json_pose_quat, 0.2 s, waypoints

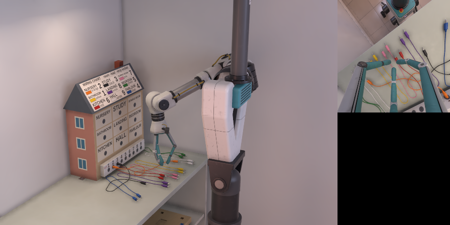R 421 -367 70, -13 2 -99, 92 38 -12, 19, tips 0 -16 200, 14 8 200, -14 8 199. Base. Camera -472 1439 1011, 41 -85 -33, -90 -43 -1
{"arm": {"position": [0.421, -0.367, 0.070], "rotation": [0.062, -0.556, -0.828, 0.029], "gripper": 0.019, "thumb": [0.000, -0.016, 0.200], "index": [0.014, 0.008, 0.200], "middle": [-0.014, 0.008, 0.199]}, "base": [0.000, 0.000, 0.000]}

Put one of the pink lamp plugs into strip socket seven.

{"arm": {"position": [0.407, -0.378, 0.064], "rotation": [0.116, -0.695, -0.703, 0.093], "thumb": [0.000, -0.016, 0.199], "index": [0.013, 0.008, 0.200], "middle": [-0.014, 0.008, 0.200]}}
